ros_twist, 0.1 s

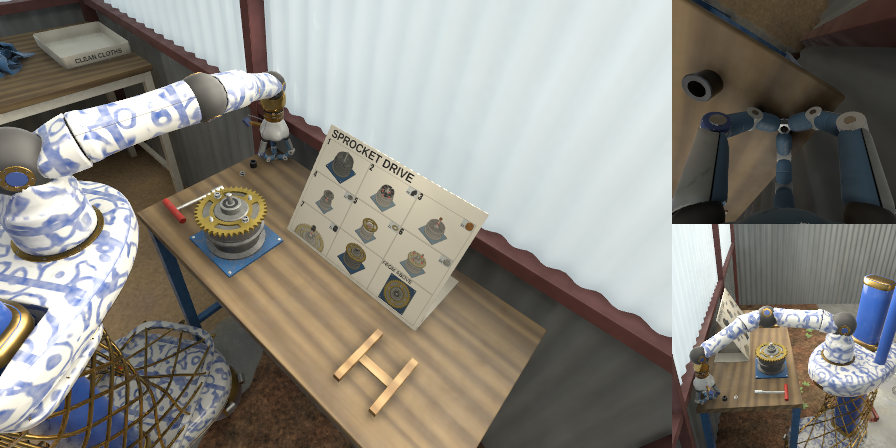R 615 -281 -1, 0 1 -100, 81 -58 0, 12, tips 0 -14 132, 12 7 132, -12 7 132. Base. Camera -366 -582 756, 69 6 -72, 16 -99 7

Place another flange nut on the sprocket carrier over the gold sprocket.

twist: {linear: {x: -0.001, y: 0.006, z: 0.060}, angular: {x: 0.00, y: 0.00, z: 0.00}}
gripper: {position: 0.000}
thumb: {thumb_x: 0.000, thumb_y: 0.000, thumb_z: 0.000}
index: {index_x: 0.000, index_y: 0.000, index_z: 0.000}
middle: {middle_x: 0.000, middle_y: 0.000, middle_z: 0.000}
cmd_vel: {linear: {x: 0.000, y: 0.000}, angular: {z: 0.00}}
